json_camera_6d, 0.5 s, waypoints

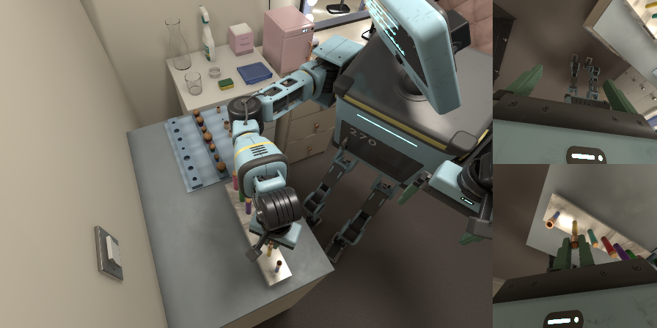R 67 206 673, 1 58 82, -91 -33 24, 14. L 367 105 502, 1 58 82, -73 -56 40, 110. Base. Camera 818, -1 -58 -82
{"right": {"position": [0.067, 0.206, 0.673], "rotation": [-0.407, 0.749, -0.523, -0.913, -0.328, 0.241], "gripper": 0.014}, "left": {"position": [0.367, 0.105, 0.502], "rotation": [-0.688, 0.599, -0.410, -0.726, -0.557, 0.404], "gripper": 0.110}, "base": [0.000, 0.000, 0.000]}

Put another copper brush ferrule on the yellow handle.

{"right": {"position": [0.067, 0.209, 0.678], "rotation": [-0.407, 0.747, -0.526, -0.914, -0.326, 0.242], "gripper": 0.000}, "left": {"position": [0.367, 0.105, 0.502], "rotation": [-0.688, 0.599, -0.410, -0.726, -0.557, 0.404], "gripper": 0.110}, "base": [0.000, 0.000, 0.000]}
